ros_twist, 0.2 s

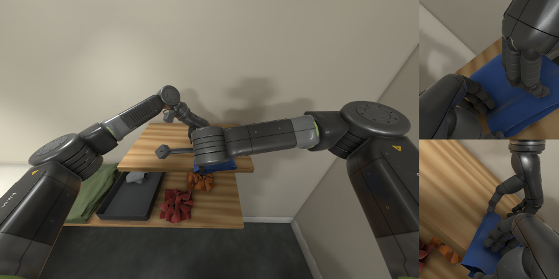R 430 29 352, 13 1 -99, 99 11 13, 39, tips 15 19 125, 21 74 125, 4 74 125, -13 74 121, -28 76 109. L 544 36 353, 0 -3 -100, -4 100 -3, 35, tips 15 -22 124, 21 -72 125, 4 -72 125, -13 -71 122, -28 -74 110. Base. Head 0 35. Camera 81 1 707, 81 0 -58, 0 -100 0

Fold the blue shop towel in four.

right_twist: {linear: {x: -0.012, y: 0.004, z: -0.001}, angular: {x: 0.00, y: 0.07, z: 0.00}}
right_gripper: {position: 0.040}
right_thumb: {thumb_x: 0.000, thumb_y: 0.000, thumb_z: 0.000}
right_index: {index_x: 0.000, index_y: 0.000, index_z: 0.000}
right_middle: {middle_x: 0.000, middle_y: 0.000, middle_z: 0.000}
right_ring: {ring_x: 0.000, ring_y: 0.000, ring_z: 0.000}
right_little: {little_x: 0.000, little_y: 0.000, little_z: 0.000}
left_twist: {linear: {x: 0.000, y: 0.000, z: 0.000}, angular: {x: 0.00, y: 0.00, z: 0.00}}
left_gripper: {position: 0.035}
left_thumb: {thumb_x: 0.000, thumb_y: 0.000, thumb_z: 0.000}
left_index: {index_x: 0.000, index_y: 0.000, index_z: 0.000}
left_middle: {middle_x: 0.000, middle_y: 0.000, middle_z: 0.000}
left_ring: {ring_x: 0.000, ring_y: 0.000, ring_z: 0.000}
left_little: {little_x: 0.000, little_y: 0.000, little_z: 0.000}
cmd_vel: {linear: {x: 0.000, y: 0.000}, angular: {z: 0.00}}
head: {pan: 0.00, tilt: 0.00}
